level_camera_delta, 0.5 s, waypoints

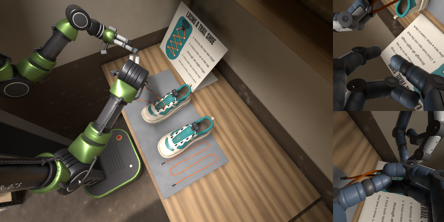R -141 535 475, -12 36 92, 19 -91 38, 0, tips 0 -5 127, 12 3 130, -12 1 129. L -141 520 537, 90 35 -28, -13 80 58, 0, tips 0 11 145, 12 -18 146, -12 21 97. Base. Camera 800, 0 91 41, 100 0 0

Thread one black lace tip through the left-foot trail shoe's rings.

R500500500501500499500t500506497i500495497m500496497 L477536468526536513500t500500500i500500500m500500500 B499500500
